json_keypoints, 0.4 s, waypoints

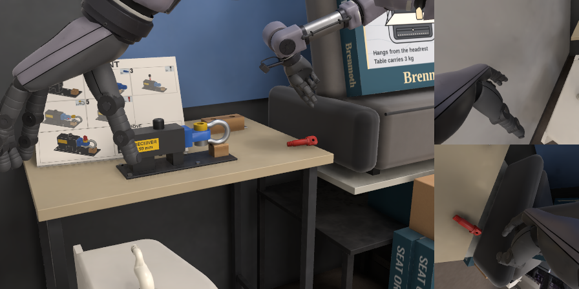R 100 -498 136, -59 31 -75, -6 -94 -34, 22, tips 15 20 124, 23 72 126, 5 43 74, -11 40 66, -27 38 60. L 443 450 278, 0 0 -100, -100 0 0, 96, tips 15 12 123, 26 -105 124, 5 -106 125, -16 -106 122, -40 -102 103. Base. Camera 256 891 421, 9 -95 -29, -100 -9 -2
{"right": {"points": [170.9, -534.9, 225.3, 101.6, -478.1, 142.8, 99.2, -517.9, 128.3], "thumb": [14.7, 20.4, 124.0], "index": [22.7, 72.2, 125.9], "middle": [5.0, 43.3, 74.3], "ring": [-11.3, 39.9, 65.9], "little": [-27.1, 37.9, 59.7]}, "left": {"points": [443.5, 449.9, 397.9, 385.5, 450.0, 277.9, 501.5, 450.0, 277.9], "thumb": [15.0, 12.0, 123.1], "index": [25.9, -105.4, 124.4], "middle": [5.0, -106.2, 125.3], "ring": [-16.1, -106.3, 121.7], "little": [-39.7, -102.0, 103.2]}, "base": [0.0, 0.0, 0.000]}

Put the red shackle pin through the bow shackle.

{"right": {"points": [177.3, -469.4, 169.3, 114.7, -459.0, 65.2, 114.6, -501.3, 69.9], "thumb": [15.1, 19.9, 124.0], "index": [22.4, 72.2, 125.9], "middle": [5.0, 43.3, 74.4], "ring": [-11.4, 39.9, 66.0], "little": [-27.2, 38.0, 59.2]}, "base": [0.0, -0.1, 0.000]}
